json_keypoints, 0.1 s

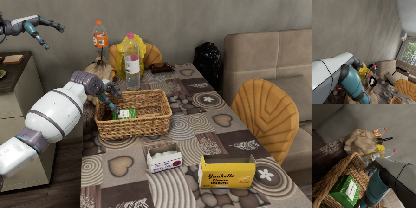R 944 -2 145, 55 -2 -84, 20 97 10, 107, tips 21 -6 153, 30 122 155, 5 121 155. L 728 234 408, 77 -29 -57, -52 -80 -29, 119, tips 21 13 152, 30 -130 154, 6 -130 154. Camera 787 -938 761, 29 78 -56, 94 -35 0
{"right": {"points": [877.9, 0.7, 245.0, 930.9, -64.1, 138.0, 956.4, 59.8, 151.3], "thumb": [21.3, -6.0, 153.3], "index": [30.1, 121.8, 154.6], "middle": [5.5, 121.4, 154.8]}, "left": {"points": [635.5, 269.5, 476.4, 691.5, 178.6, 387.9, 763.9, 290.2, 428.2], "thumb": [21.4, 13.5, 151.9], "index": [29.9, -129.6, 153.6], "middle": [5.8, -130.1, 154.5]}}

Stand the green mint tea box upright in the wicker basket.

{"right": {"points": [857.6, -4.1, 294.5, 910.3, -68.3, 187.1, 935.2, 55.5, 200.4], "thumb": [21.3, -5.9, 153.3], "index": [30.0, 121.1, 154.6]}, "left": {"points": [635.2, 269.2, 476.4, 691.2, 178.4, 387.8, 763.5, 290.0, 428.2]}}
